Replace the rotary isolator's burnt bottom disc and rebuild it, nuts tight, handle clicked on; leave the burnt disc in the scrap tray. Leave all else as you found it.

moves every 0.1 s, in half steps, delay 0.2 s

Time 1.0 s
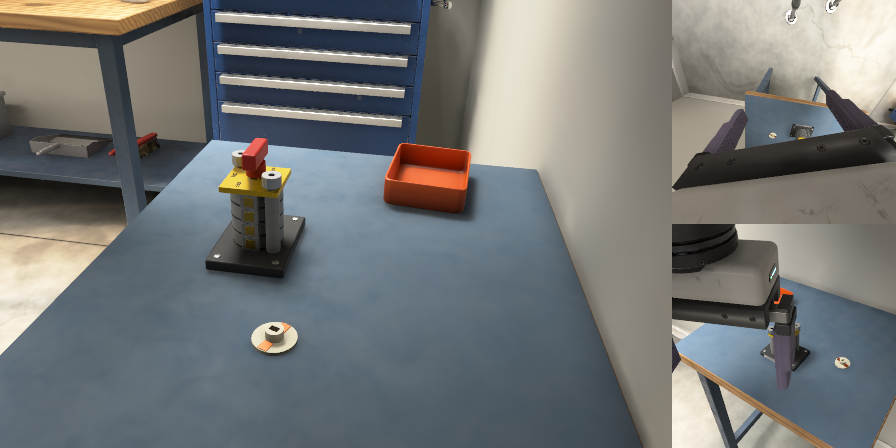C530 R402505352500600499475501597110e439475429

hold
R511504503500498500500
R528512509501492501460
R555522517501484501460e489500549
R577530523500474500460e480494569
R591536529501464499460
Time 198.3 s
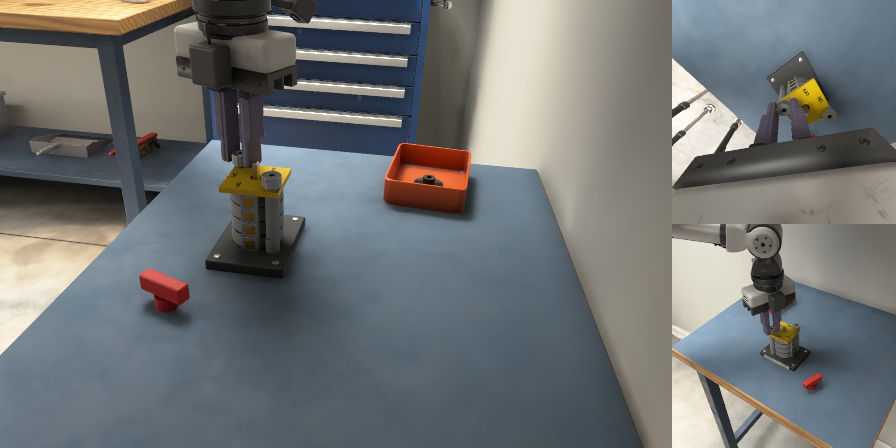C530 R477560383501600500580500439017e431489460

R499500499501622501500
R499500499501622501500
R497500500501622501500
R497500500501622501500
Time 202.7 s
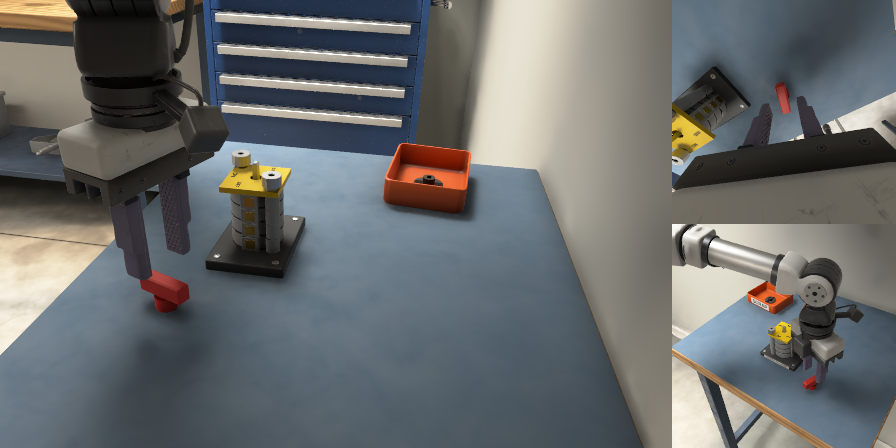C530 R464570350500600500451500413036e443497437

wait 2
R501518501
R501536501500502500500
R500544500
R501536499
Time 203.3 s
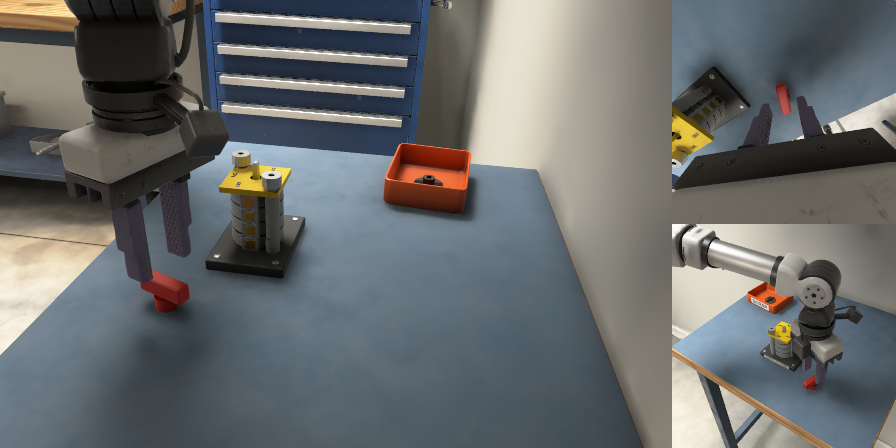C530 R464572350500600500451500413036e443497437

R500522500
hold
hold
R500498500499500499464
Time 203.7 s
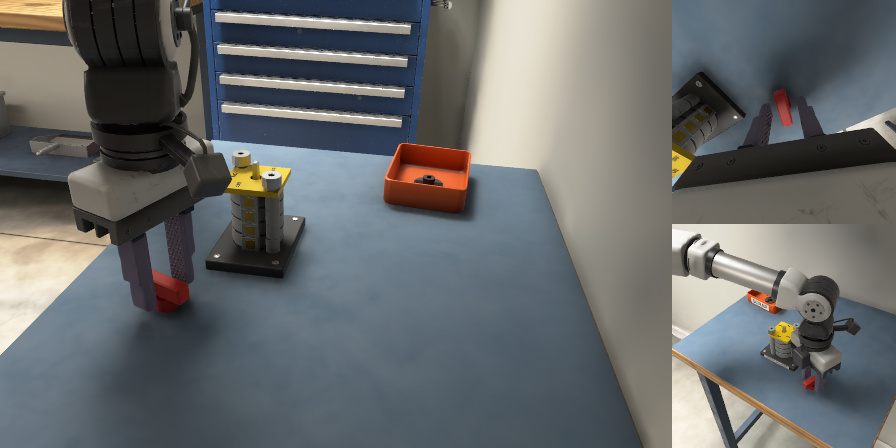C530 R464578350500600500450500413036e444501436

hold
hold
R500500500
hold
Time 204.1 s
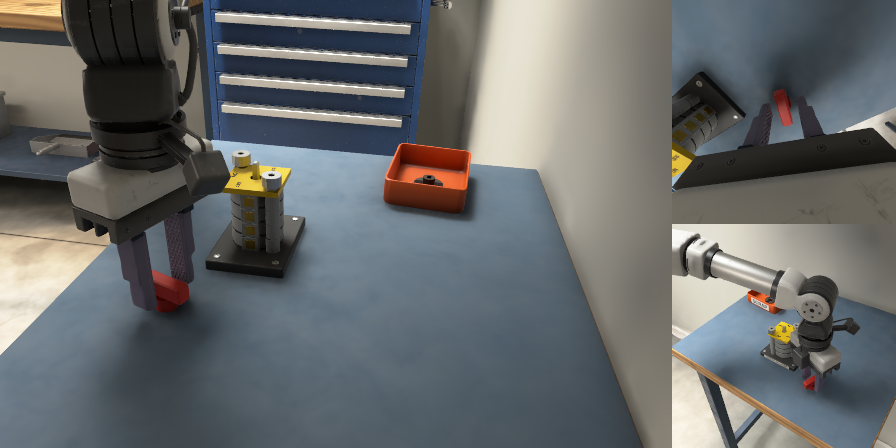C530 R464578350500600499450500413036e444501437

hold
hold
hold
hold
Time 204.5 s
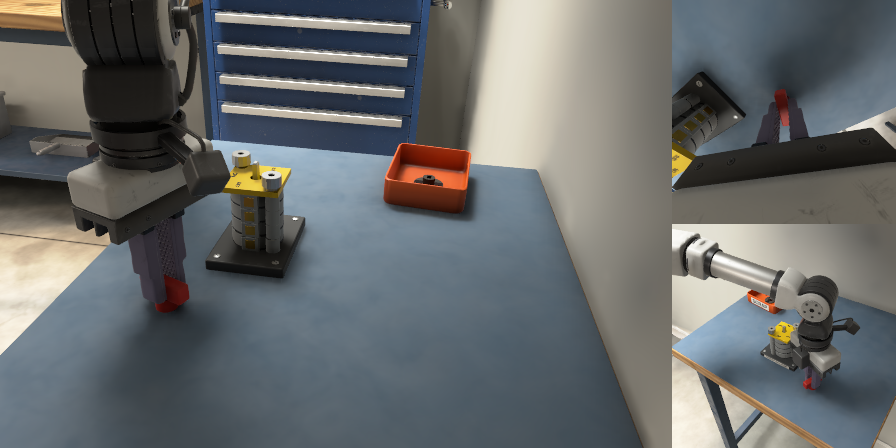C530 R464578350500600499450499413013e444501437

hold
R500480500500488500500
R501460501500474500500
R506438509500450500500
R510432516501428501500e491466514
R518434524500412500500
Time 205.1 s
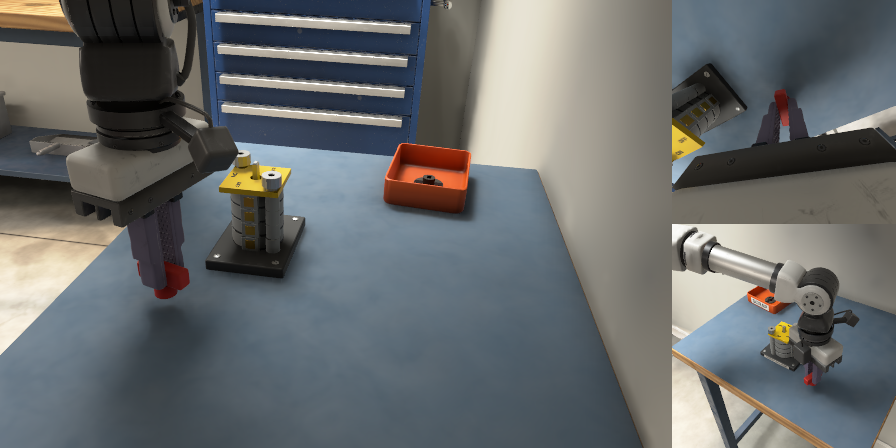C530 R464573350501600499461499408013e443499437

R522444532500408500500
R525454537500408500500
R528460540500408500500
R530466543500406500500
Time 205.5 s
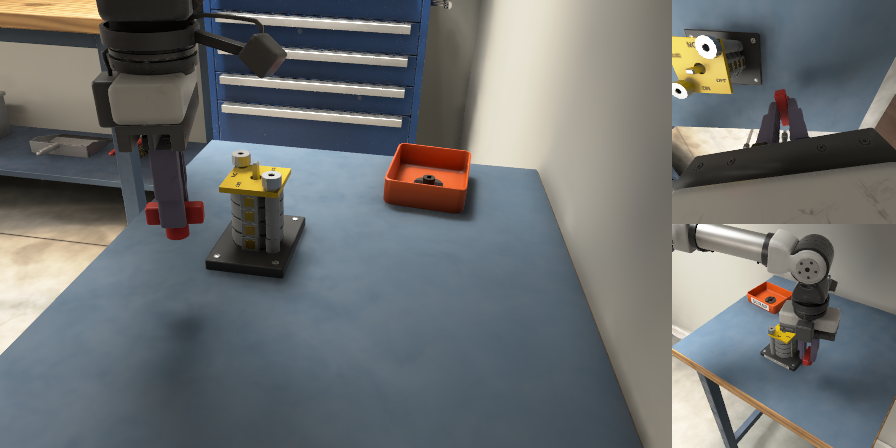C530 R467560356501600499520499402013e441491441

R533470549500406500500
R534474553501408501500
R536478554501412501500
R537482553501422499500
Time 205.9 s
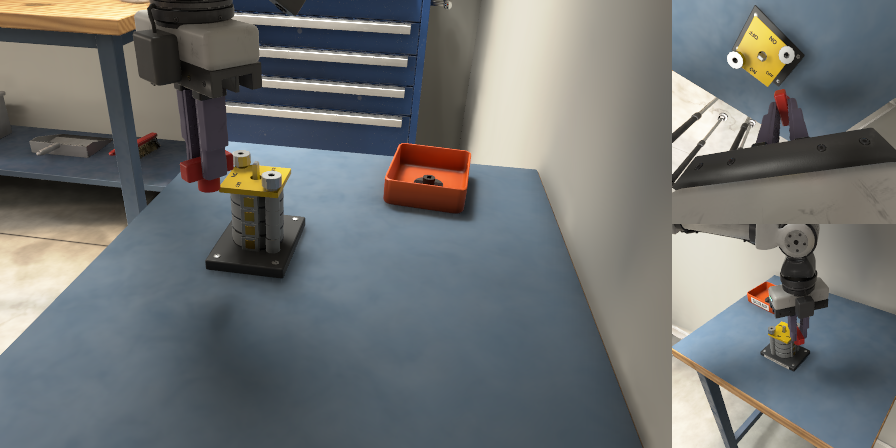C530 R474553366500600500580500440013e436483448

R533490549501436499500
R525500537500458500500
R515510521500476500500
hold
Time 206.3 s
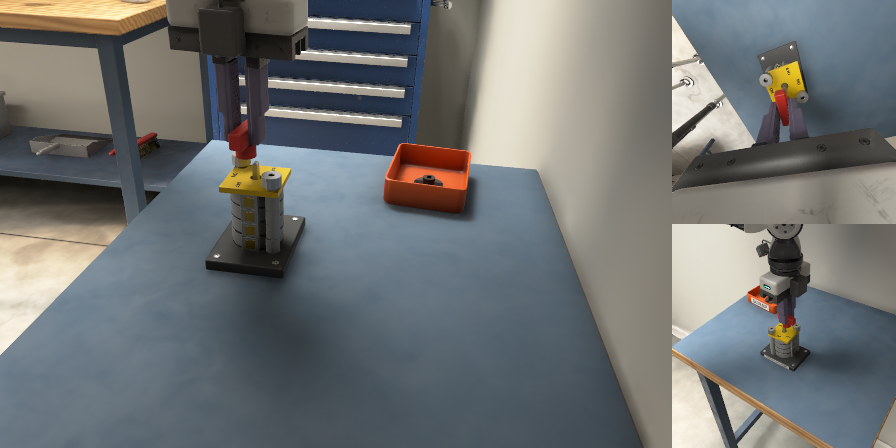C530 R481550376500600500598500481013e433480452

hold
R500500500500500500500
hold
hold
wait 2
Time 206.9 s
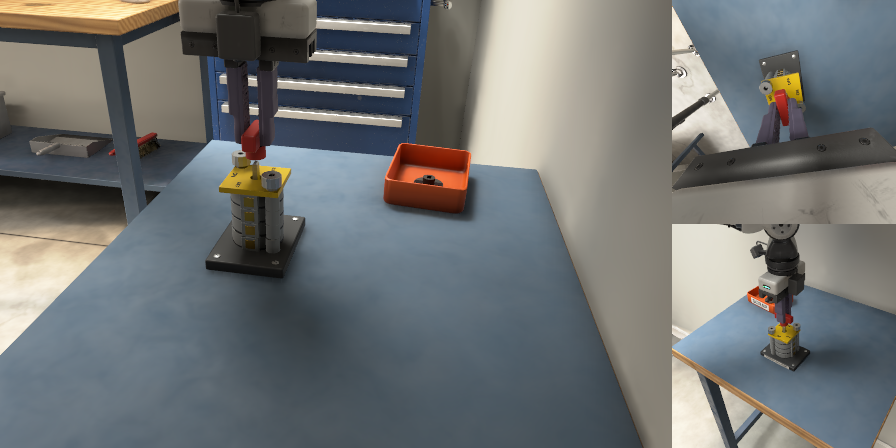C530 R481552377500600501599500485013e433480452

R500506500
R500514500
R499518499e504518504
R500514500e503514503
R500510500
hold
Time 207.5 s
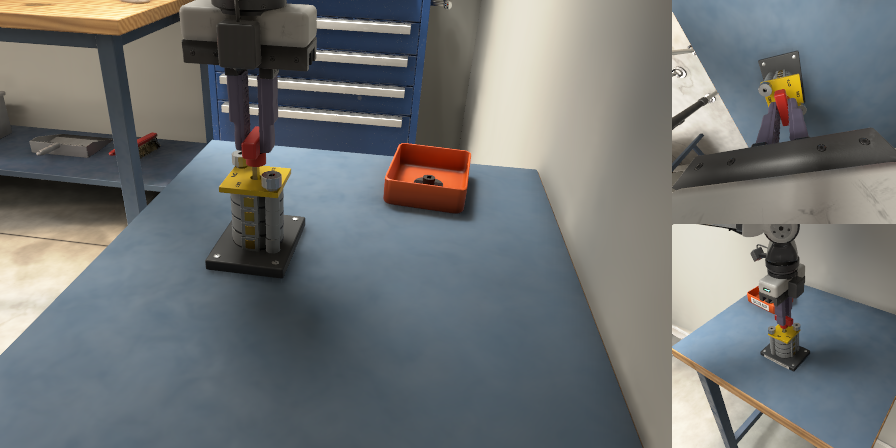C530 R481554377500600500599500485013e434483452

hold
hold
R500508500
R500518500
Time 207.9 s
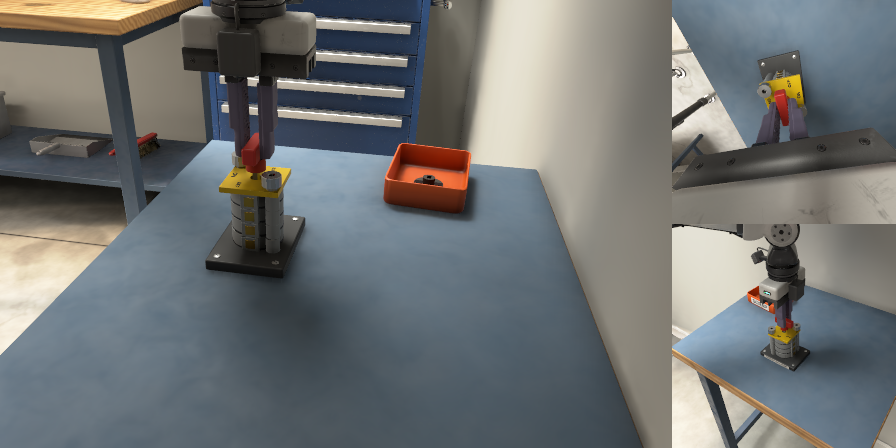C530 R481555377500600501599500485013e434483452

R500524500
R500524500
R500524500
hold
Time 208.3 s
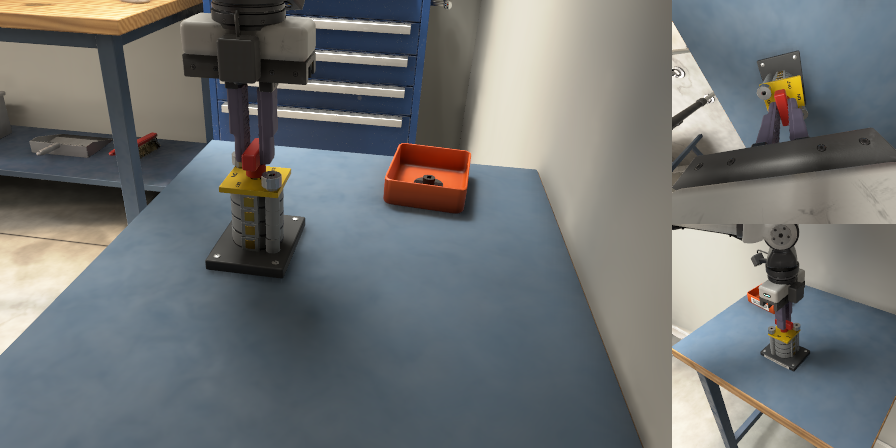C530 R481556377500600500599500485013e434484452

hold
R500516500
R500508500
R500502500
R500498500
R500496500
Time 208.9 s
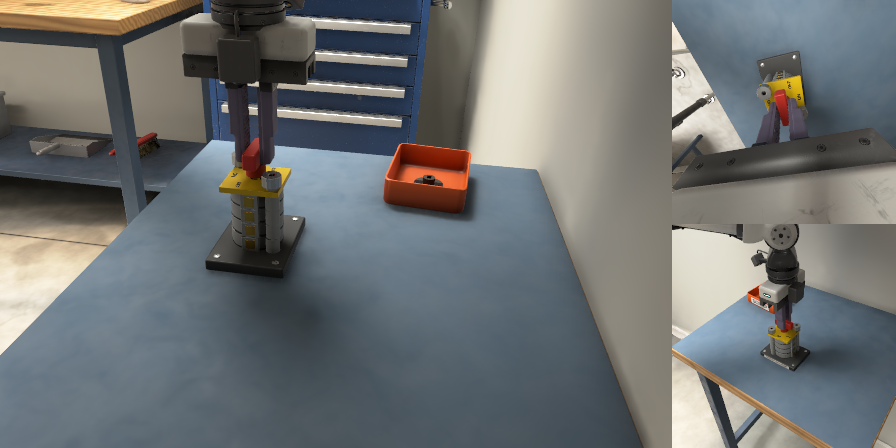C530 R481556377500600500599500485013e434484452

hold
hold
R500496500500500500521
hold
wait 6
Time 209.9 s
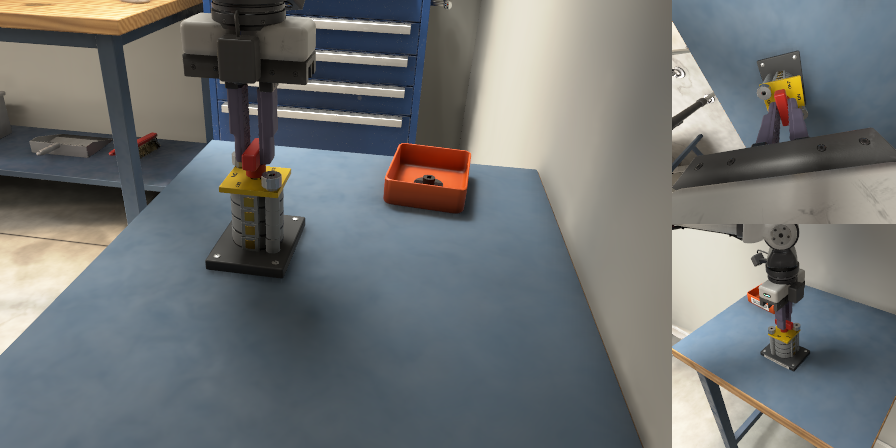C530 R481556377500600500599500485013e434483452

hold
hold
hold
hold
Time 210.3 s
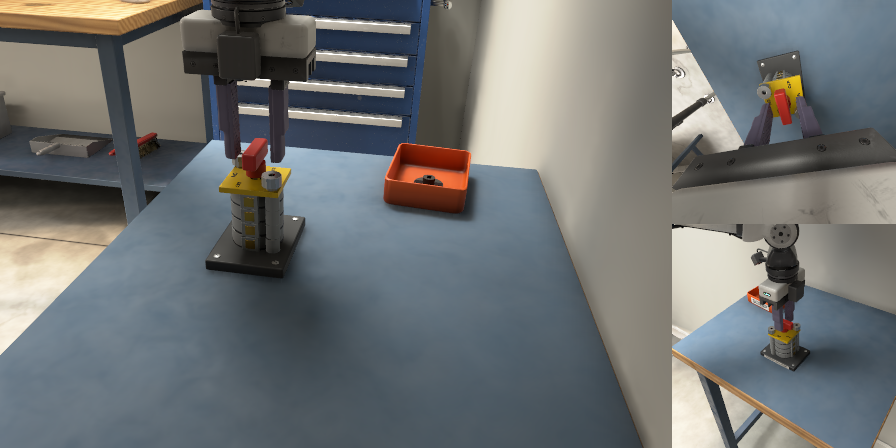C530 R481556377500600500599500485034e434483452

R500482500
R499462499500500500540
R499434493500500500540
R497420486500500500540
R498414480500500500540e502488487
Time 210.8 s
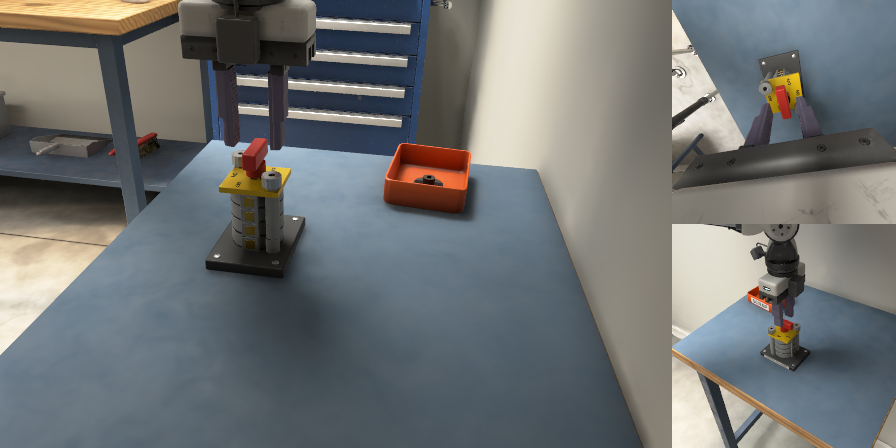C530 R481551377500600500599500485034e434481452

R496422479500502500540e506500489
R497444483499502501540
R497462489
R499480496
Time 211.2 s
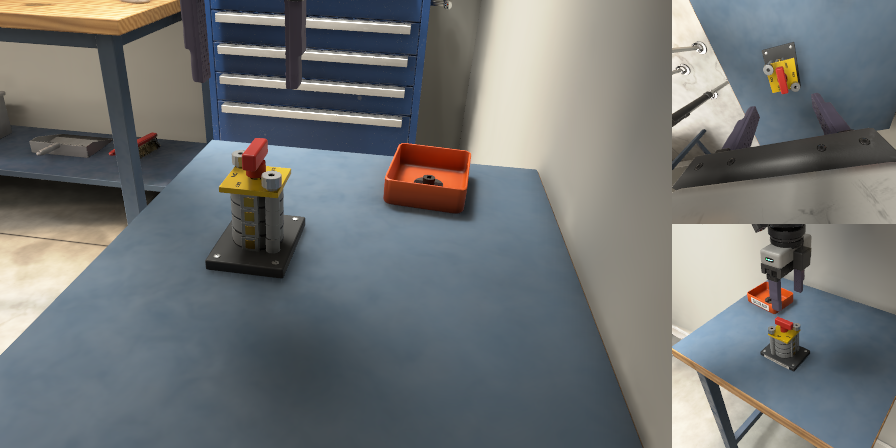C530 R481534373500600500599500484082e433477450

R500492497
hold
hold
hold
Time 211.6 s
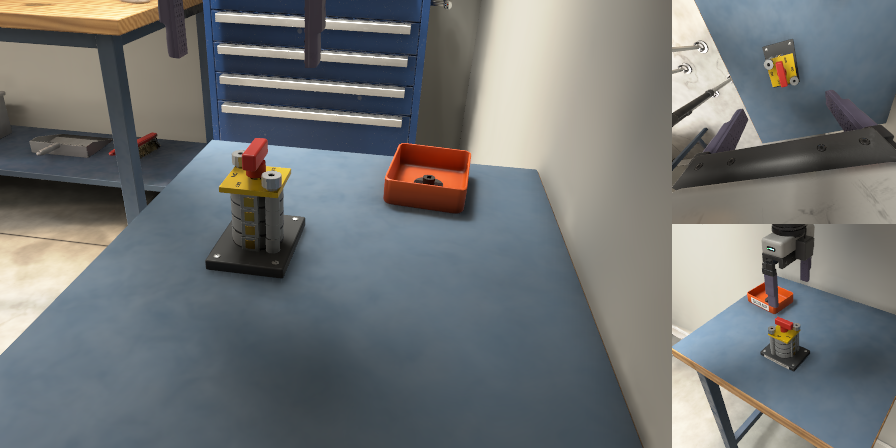C530 R481531372500600500599500484109e433476449

hold
hold
hold
hold
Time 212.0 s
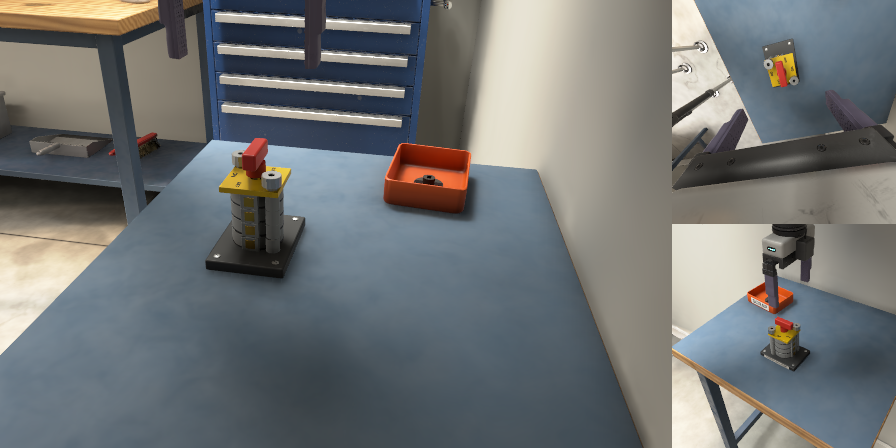C530 R481531372500600500599500484109e433476449

hold
hold
hold
hold
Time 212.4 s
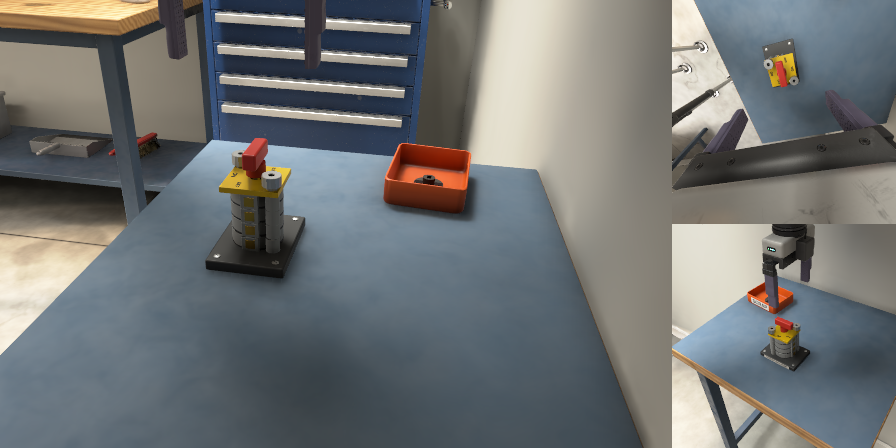C530 R481531372500600500599500484109e433476449

done
